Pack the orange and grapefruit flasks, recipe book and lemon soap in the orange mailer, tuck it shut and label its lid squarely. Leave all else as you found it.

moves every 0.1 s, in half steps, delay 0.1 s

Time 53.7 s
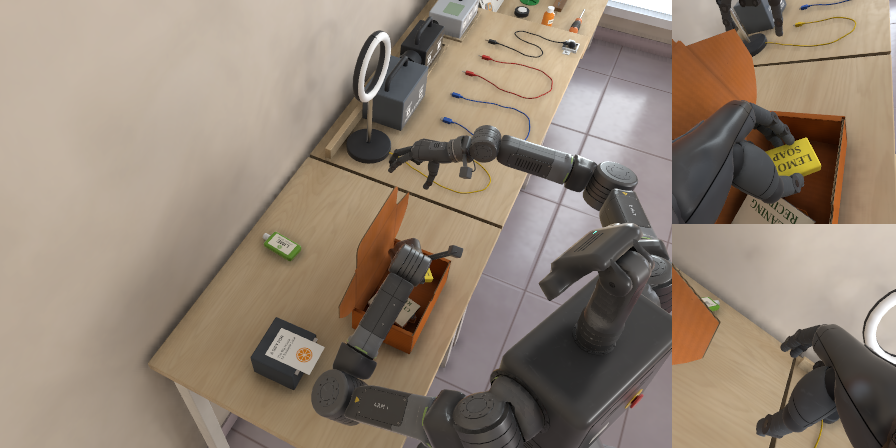C551 R541790526461592504413462532088t515495624i524598626m506598625r490541566l478539560e652763488 L542806462523597504516500401037t516482625i524432625m506428626r490457556l478458551e496791374

L496572502
R498498496 L497562497
L500548497
L498528499
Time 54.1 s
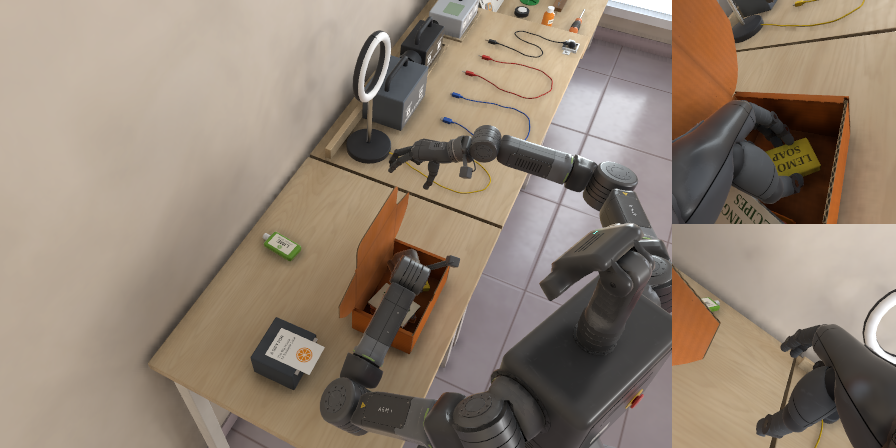C551 R541790525462592504413463532088t515495624i524598626m506598625r490541566l478539560e652763488 L542821463523597504519499402037t515482625i524432625m506427626r490457556l478458551e499797371

hold
hold
Lt502485497
hold
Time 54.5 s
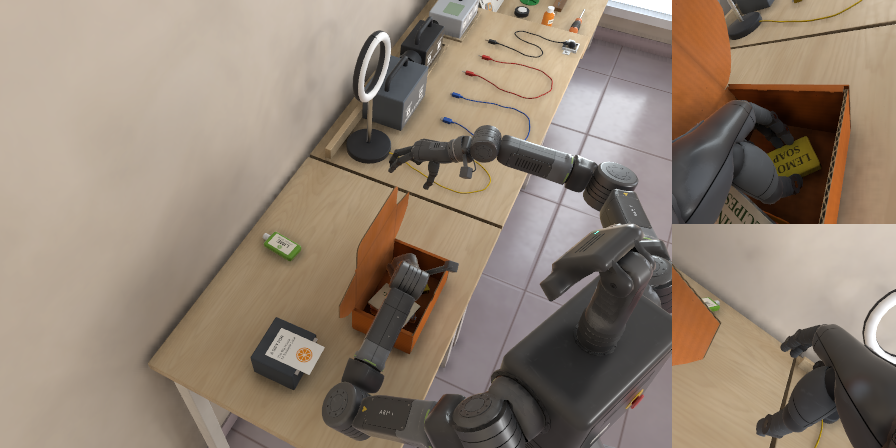C551 R541790525461592504413462532088t515495624i524598626m506598625r490541566l478539560e652763488 L542824464523597505519500402037t514482625i524432625m506427626r490457556l478458551e500798370

L499504494
hold
R498496496
hold
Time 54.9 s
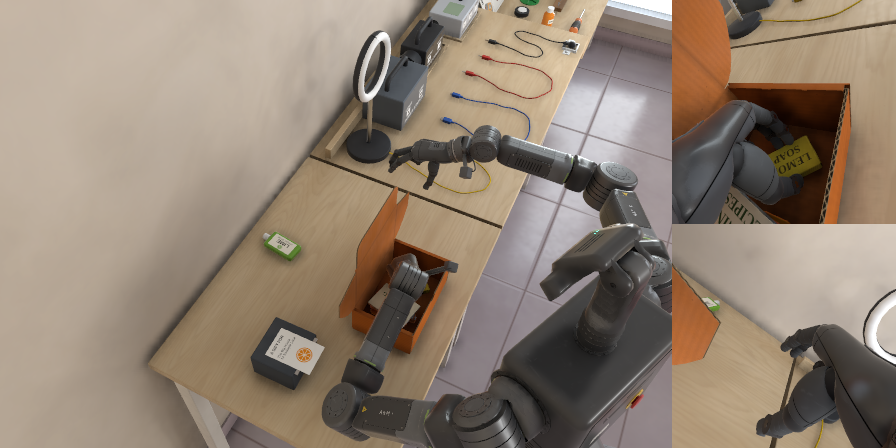C551 R541790525462592504413463532088t515495624i524598626m506598625r490541566l478539560e652763488 L542824464523597505519500402037t515482624i524432625m506428626r490457556l478458551e499798369

hold
hold
L500504497t500488498i500502500m500509497
Lt500496500i500501500m500503499
Lt500501500i500499500m500499500
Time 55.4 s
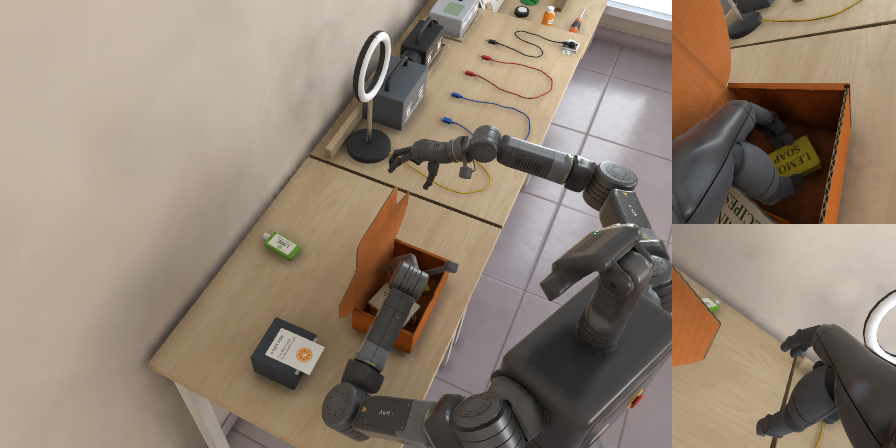C551 R540790525461592504413462532088t515495624i524598626m506598625r490541566l478539560e652763488 L542824464523597505519501402038t515483624i524432625m506428626r490457556l478458551e499798369

L500498497t500501500i500498500m500499500
L500470497t500501500i500497500m500498500
L501436496t500502500i500496501m500498500
L500408490502500504500t500505500i500491501m500493500r500501502l500501501
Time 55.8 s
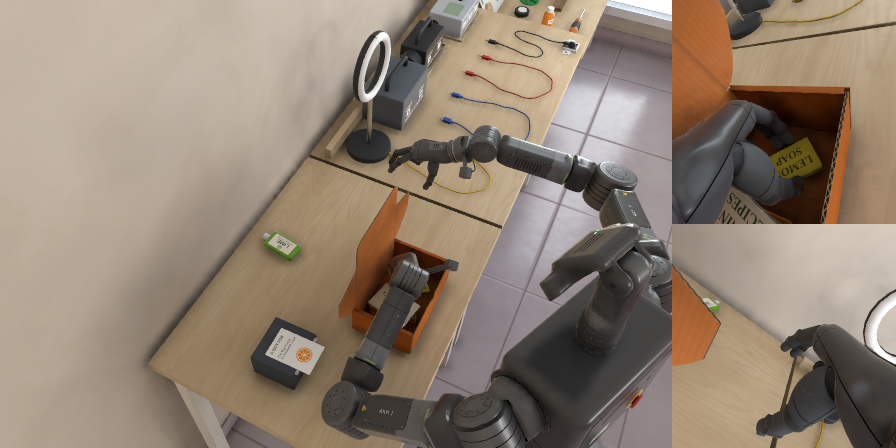C551 R540790525462592503413463532088t515495624i524598626m506598625r490541566l478539560e652763488 L542821464523597504519500402042t515485625i524430625m506426627r490457556l478458551e499798370

L499400476502502507500t500508500i500487500m500490499r500503503l500502505e475456521
L495396449502502510500t500505500r500502506l500501504
L489398424503502513500t500501500r500501504l501502504
L483400406502502510500l501501504
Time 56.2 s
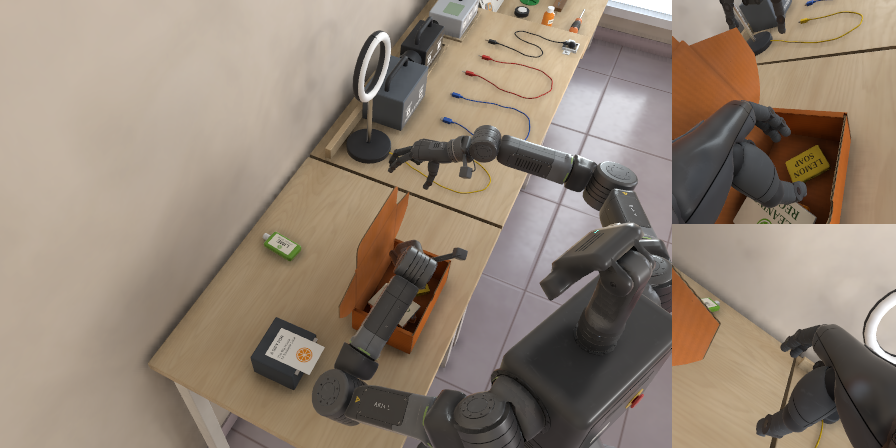C551 R540790525461592503413462532088t515495624i524598626m506598625r490541566l478539560e652763488 L541802457518598506518503402060t515491625i524417625m506416626r490460561l478460555e495790373

L479404403501504508500r500500502l501501504
L470406401502504507500r500500502l500500503
L463410403502504507500m500501500r500500502
L449412407503504505500r500500502
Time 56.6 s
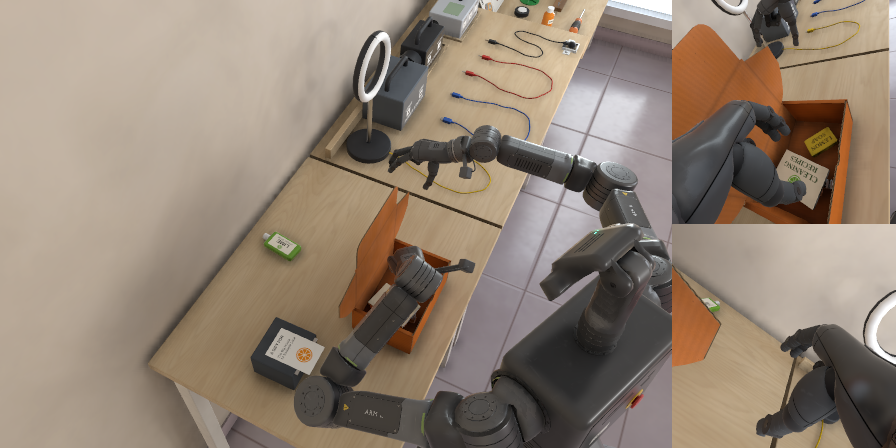C551 R540790525461592504413462532088t515495624i524598626m506598625r490541566l478539560e652763488 L536783439512599508516506401059t515490625i524416625m506415626r490460564l479461559e486782368

L437418413506504505500r500500502
L418426420508506506500
L402438431509508508500
L386452444511508509500
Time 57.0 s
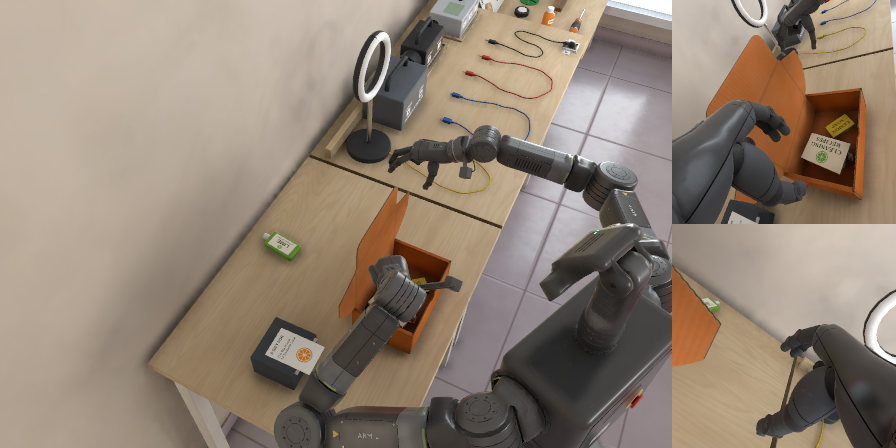C551 R540790525461592503413462532088t515495624i524598626m506598625r490541566l478539560e652763488 L522767422507599513512512401059t515490625i524416625m506416626r490460566l478461560e478773353

L380468454511508509500
L377488462510508516500
L377506467510508523500
L387534465506504533500
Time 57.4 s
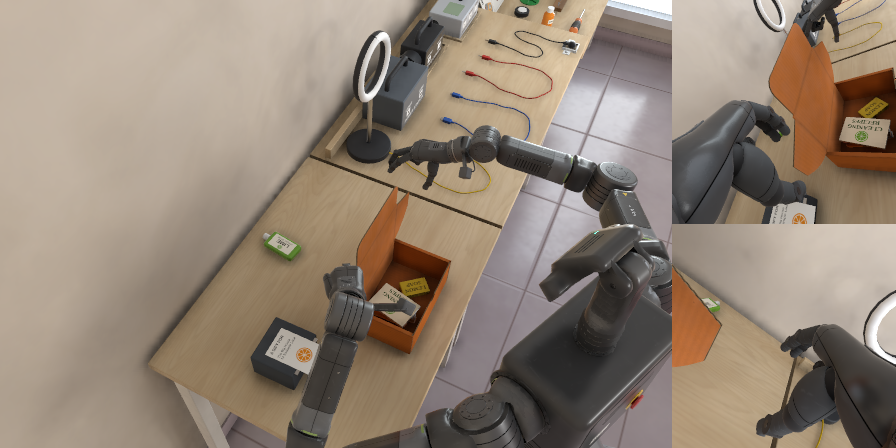C551 R540790525462592504413462532088t515495624i524598626m506598625r490541566l478539560e652763488 L498763414500598520505520402059t515490625i524416625m506416626r490460566l478461560e477770327

L402554462502502542500
L428560465498502544500e531492414
L455552473497502536500
L480532486496500520500
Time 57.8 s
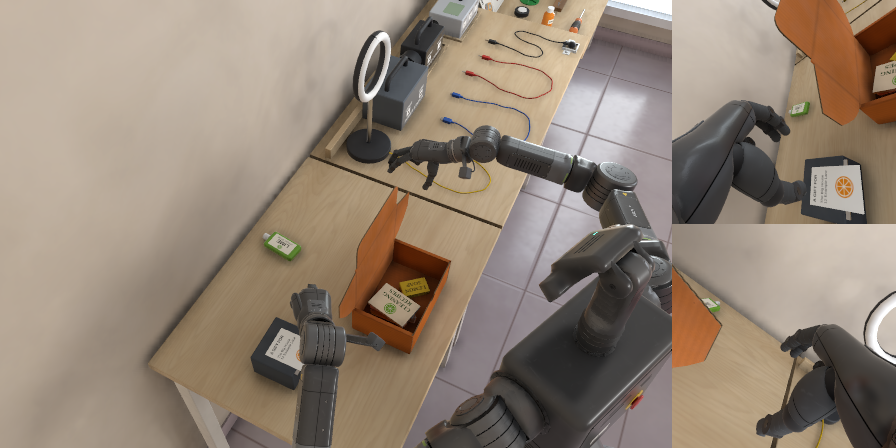C551 R540790525462592504413462532088t515495624i524598626m506598625r490541566l478539560e652763488 L479772407475594521498521402059t515490625i524416625m506416626r490460566l478461560e483768307

L495512493
hold
hold
hold
R516474487491508495500
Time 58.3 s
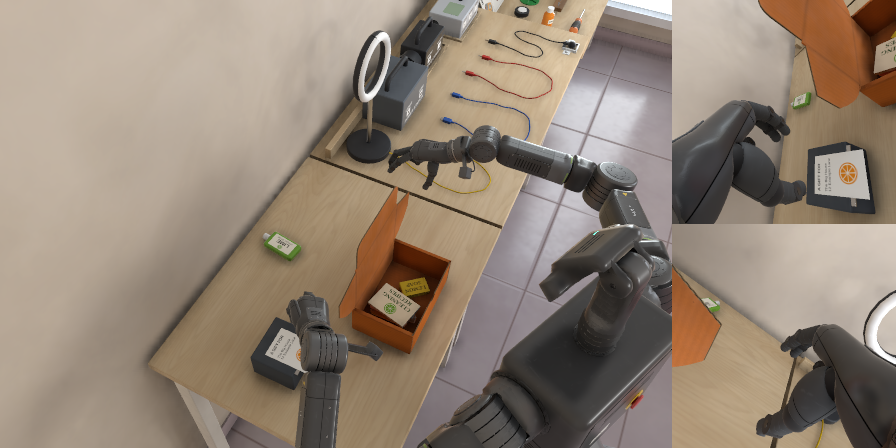C551 R540790525462592504413463532088t515495624i524598626m506598625r490541566l478539560e652763488 L477775406469593520497520402059t515490625i524416625m506416626r490460566l478461560e485767303

R533450475481516492500
R548426467470524489500
R551424462466526488500
R546428465470522489500
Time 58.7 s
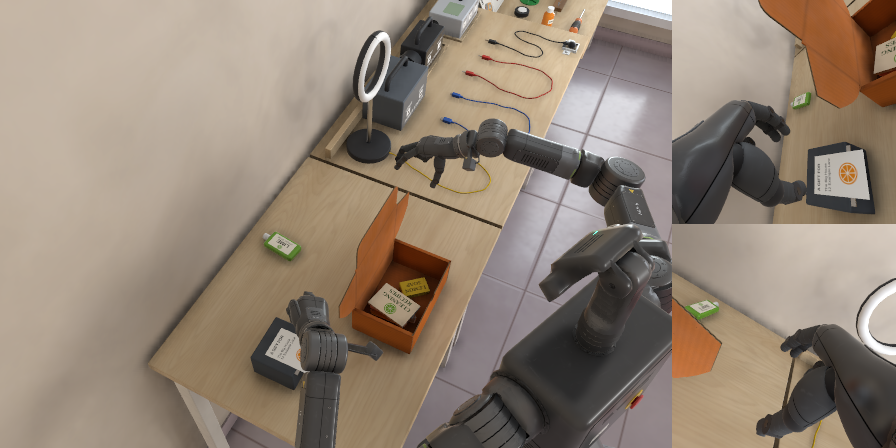C551 R545783521466594496415471544088t515495624i524598626m506598625r490541566l478539560e656758488 L477775406470593520497520402059t515490625i524416625m506416626r490460566l478461560e485767303

R537444473476516491500
R521470486487508494500
R508488496
hold
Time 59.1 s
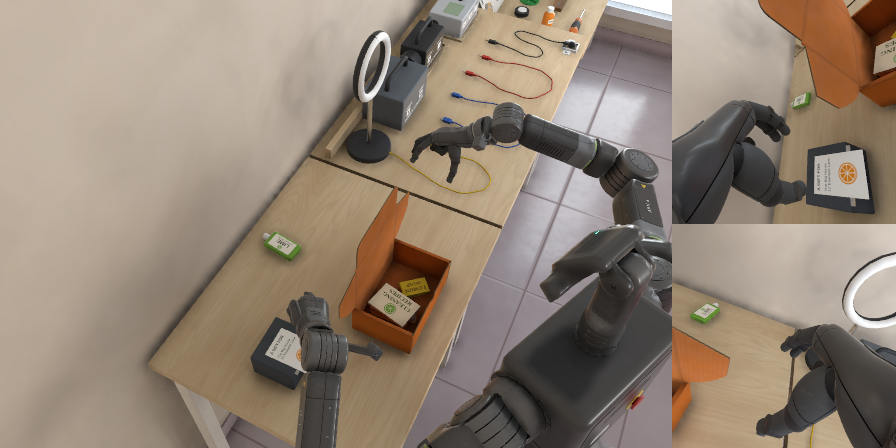C551 R553771515470594485420484558088t515495624i524598626m506598625r490541566l478539560e660752489 L477775406469593520497520402059t515490625i524416625m506416626r490460566l478461560e485767303

hold
hold
B500499501
B498494509
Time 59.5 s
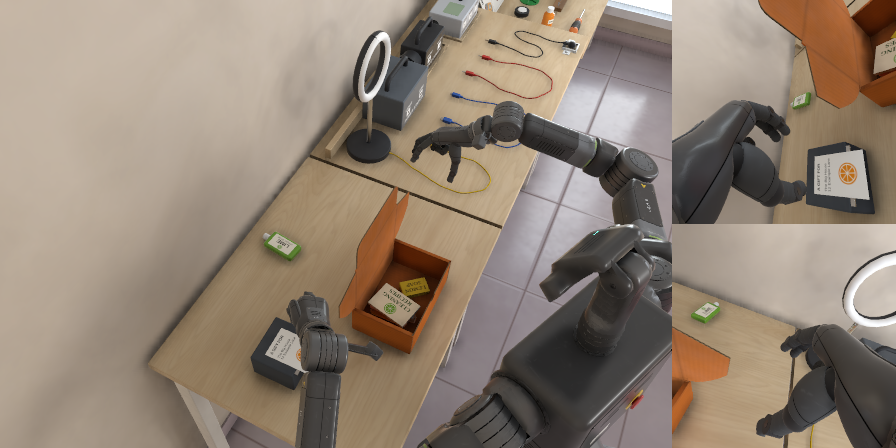C551 R553771515471594484420485558088t515495624i524598626m506598625r490541566l478539560e659752489 L477775406470593520497520402059t515490625i524416625m506416626r490460566l478461560e485767303

B494483523
B490470540
L513492503500500503500 B488459554
B486451564
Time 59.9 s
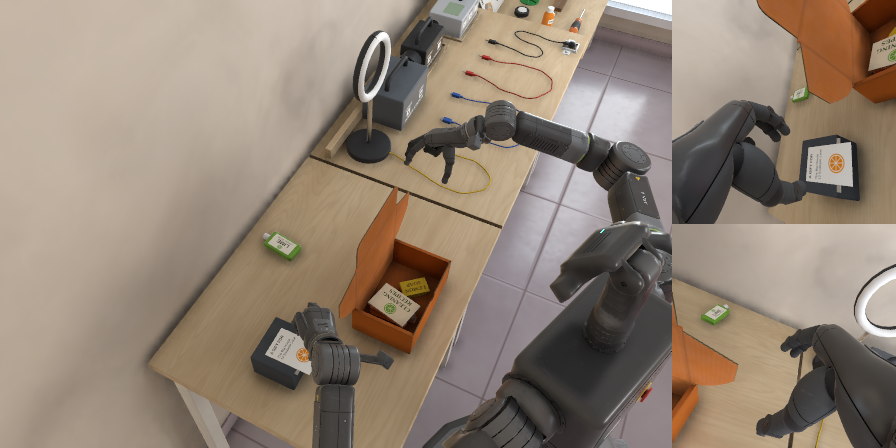C551 R549771513473594482415485551088t515495624i524598626m506598625r490541566l478539560e658752494 L482776398468593517505520402059t515490625i524416625m506416626r490460566l478461560e495767298

B485447569
B485446571
B486450567
L496502498 B487455560
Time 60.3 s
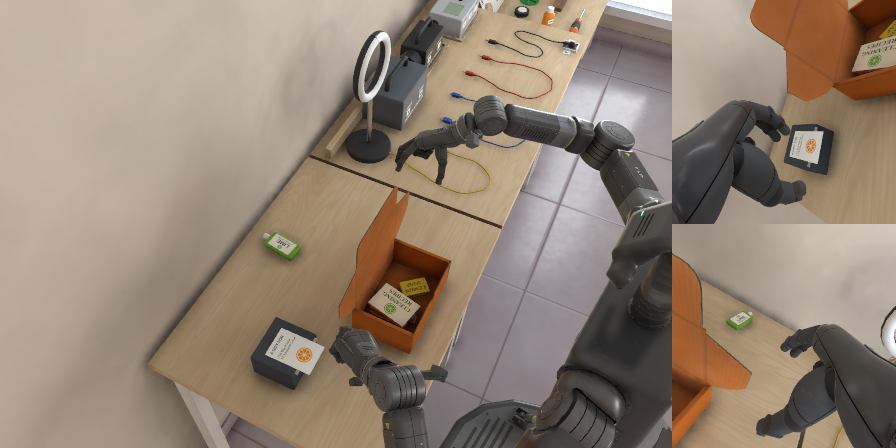C551 R543771510476594477407485533088t515495624i524598626m506598625r490541566l478539560e653752512 L501775384464593510524520405059t515490625i524416625m506416626r490460566l478461560e531768288

B490464548
B493475534
B496488517
hold
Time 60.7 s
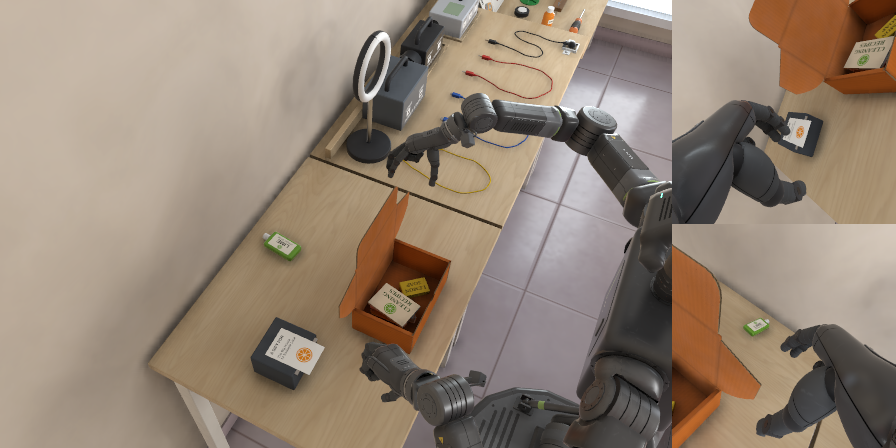C551 R539771507479594474403485521088t515495624i524598626m506598625r490541566l478539560e646752525 L513775377463593505536520409059t515490625i524416625m506416626r490460566l478461560e560767285

hold
hold
hold
hold
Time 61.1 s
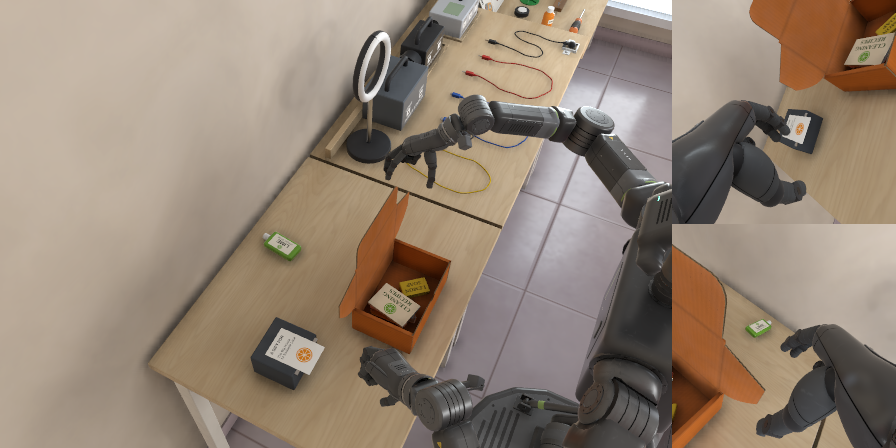C551 R537771506480594474403485521088t515495624i524598626m506598625r490541566l478539560e646752525 L512776375464593506537520409059t515490625i524416625m506416626r490460566l478461560e561767284

hold
hold
hold
R500490496496502497500t500502500m500499500 L492492515504494494500i500502501m500501500
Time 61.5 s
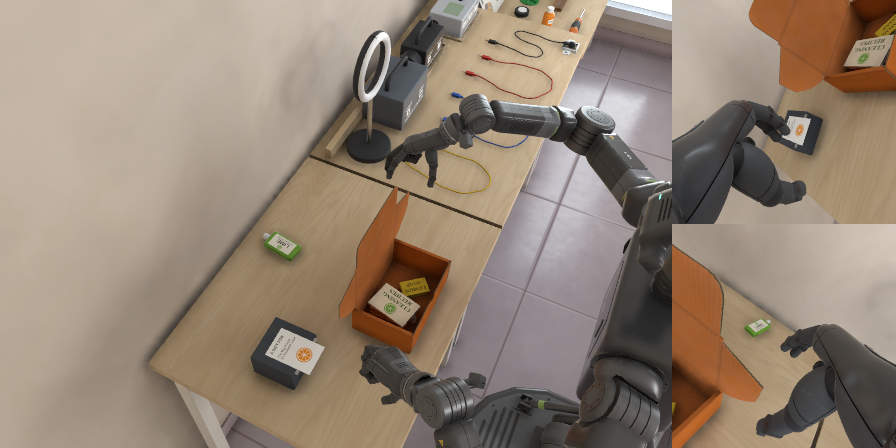C551 R538771506480594474403485521088t515495624i524598626m506598625r490541566l478539560e646752525 L512775376464593506536520409059t515490625i524416625m506416626r490460566l478461560e561767284

R502482495495506494500t500508500i500494500m500494500 L482484534508488485500t500494500i500507501m500507500
R501474493492508493500t500513500i500489500m500488500 L471474553511482477500t500489500i500511500m500511500
R500474491491510491500t500513500i500489500m500488500 L466472565512478471500t500497500i500501500m500501500
R499474489490512489500t500512500i500490500m500488500 L463468573516474469500t501492499i500503499m500504499r500500499l501499499
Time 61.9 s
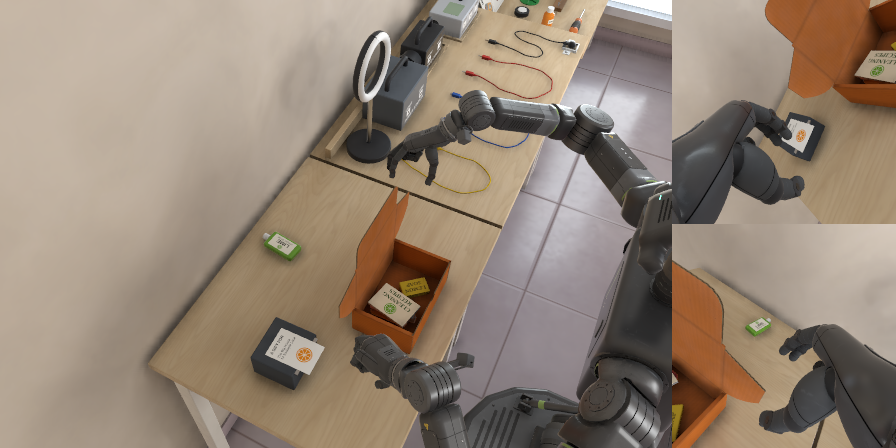C551 R538768505482594471404489525069t515505624i524589626m506589625r490541566l478539560e644751525 L509772383474596508547520414043t515483625i524425626m506425626r490460566l478461560e553771293

R499476489489512488500t500512500i500489500m500488500 L463468573516474469500t500498500i500503500m500504500r500500501l501500500
R497484490489512488500t500511500i500489500m500488500 L466468569515474468500t500496500
R497490490487512488500t500502500i500495500m500495500 L466470569515474468500t500497500i500503500m500502500r500499500
R498498492487512488500t500502500i500495500m500496500 L467474571515474468500t500499500i500501500
